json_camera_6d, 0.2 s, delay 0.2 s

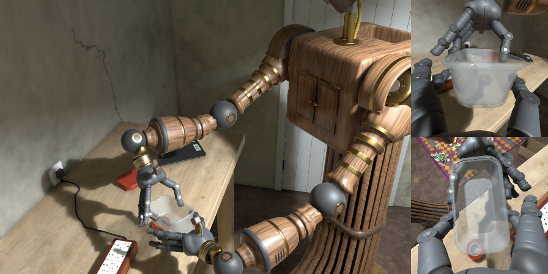R -118 220 1185, 45 89 -7, -78 35 -52, 77, tips 0 -49 144, 23 86 142, 0 46 147, -23 83 143. L -88 259 1162, -63 -31 72, 78 -32 54, 111, tips 0 66 147, 23 -89 139, 0 -63 147, -23 -89 139. Camera 936, -4 -87 -50
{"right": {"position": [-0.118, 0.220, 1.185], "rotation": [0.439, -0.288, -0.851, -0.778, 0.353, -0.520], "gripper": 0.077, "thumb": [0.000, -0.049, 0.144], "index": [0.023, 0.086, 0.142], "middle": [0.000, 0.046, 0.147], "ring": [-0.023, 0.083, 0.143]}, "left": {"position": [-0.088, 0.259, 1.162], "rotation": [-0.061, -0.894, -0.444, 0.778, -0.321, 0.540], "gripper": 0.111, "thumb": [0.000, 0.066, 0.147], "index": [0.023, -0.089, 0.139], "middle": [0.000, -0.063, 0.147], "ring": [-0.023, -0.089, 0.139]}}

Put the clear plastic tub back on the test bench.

{"right": {"position": [-0.118, 0.218, 1.186], "rotation": [0.437, -0.288, -0.852, -0.780, 0.350, -0.518], "gripper": 0.062, "thumb": [0.000, -0.033, 0.144], "index": [0.023, 0.089, 0.140], "middle": [0.000, 0.015, 0.142], "ring": [-0.023, 0.084, 0.142]}, "left": {"position": [-0.088, 0.257, 1.163], "rotation": [-0.060, -0.895, -0.443, 0.780, -0.319, 0.538], "gripper": 0.126, "thumb": [0.000, 0.075, 0.145], "index": [0.023, -0.102, 0.130], "middle": [0.000, -0.074, 0.146], "ring": [-0.023, -0.102, 0.130]}}
